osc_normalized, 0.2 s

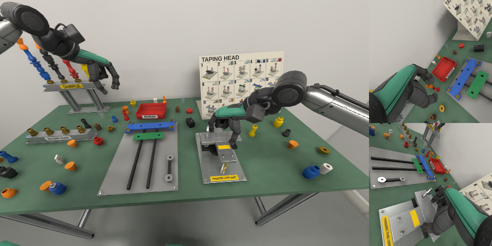R 466 -31 96, -7 5 -100, 56 83 0, 38, tips 13 10 124, 14 81 125, 6 45 63, -10 43 56, -22 42 51. L 525 382 216, -2 1 -100, -99 17 2, 30, tips 15 -25 124, 24 -69 126, 6 -69 125, -10 -40 66, -22 -39 59. Base. Head 12 31. Camera 165 19 404, 74 18 -65, 20 -98 -4

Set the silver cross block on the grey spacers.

[-0.002, 0.000, -0.034, 0.000, 0.000, 0.000, 0.52, 0.000, 0.000, 0.000, 0.000, 0.000, 0.000, 0.000, 0.000, 0.000, 0.000, 0.000, 0.000, 0.000, 0.000, 0.000, 0.000, 0.000, 0.000, 0.000, 0.000, 0.000, 0.38, 0.000, 0.000, 0.000, 0.000, 0.000, 0.000, 0.000, 0.000, 0.000, 0.000, 0.000, 0.000, 0.000, 0.000, 0.000, 0.000, 0.000, 0.000, 0.000, 0.000]
